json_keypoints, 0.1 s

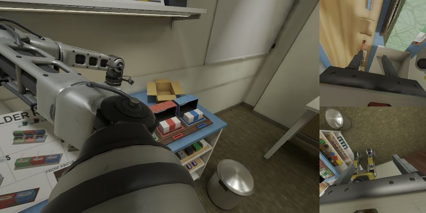R 338 -221 429, 0 0 -100, 0 -100 0, 110. L -14 591 148, -27 -5 -96, 17 -98 0, 55. Base. Head 72 35. Camera 68 83 475, 26 77 -58, 95 -31 0
{"right": {"points": [337.9, -221.0, 548.7, 337.9, -156.0, 428.7, 337.9, -286.0, 428.6]}, "left": {"points": [18.7, 597.0, 263.1, -7.3, 554.0, 147.9, -20.3, 627.9, 147.7]}, "base": [0.0, 0.0, 0.000], "head": [1.251, 0.619]}

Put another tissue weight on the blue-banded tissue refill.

{"right": {"points": [338.0, -221.1, 548.6, 338.0, -156.1, 428.6, 338.0, -286.1, 428.5]}, "left": {"points": [-21.8, 622.4, 263.1, -48.2, 580.1, 147.6, -61.1, 654.0, 147.9]}, "base": [0.1, 0.0, 0.000]}
